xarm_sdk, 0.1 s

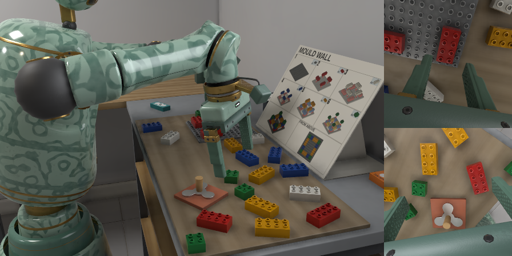R 377 -523 146, 14 -5 -99, -79 -60 -8, 110. L 510 -97 113, 0 0 -100, -14 -99 0, 41. Base. Camera 63 -1149 459, 32 88 -34, 93 -35 -3
right.set_servo_cartesian([376.9, -522.6, 145.6, -175.1, -7.3, -53.2])
right.set_gripper_position(850)
left.set_servo_cartesian([509.7, -97.2, 112.5, -179.9, 0.2, -7.8])
left.set_gripper_position(320)
base.move(0.0, 0.0, 0.0)

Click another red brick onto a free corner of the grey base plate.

right.set_servo_cartesian([355.1, -530.0, 152.1, -178.2, -4.0, -49.9])
left.set_servo_cartesian([509.6, -97.1, 112.6, -179.9, 0.2, -7.8])
base.move(-0.1, 0.0, 0.0)
